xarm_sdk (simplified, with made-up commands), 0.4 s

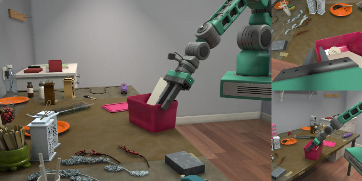R 363 423 857, 38 52 -76, 83 -55 4, 24. Camera 59 1365 1109, 39 -90 -19, -92 -40 -1
arm.set_servo_cartesian([362.7, 423.2, 856.5, 177.2, -40.4, 58.1])
arm.set_gripper_position(187)

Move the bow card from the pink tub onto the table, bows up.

arm.set_servo_cartesian([360.6, 398.6, 935.8, 184.6, -39.8, 41.0])
arm.set_gripper_position(310)
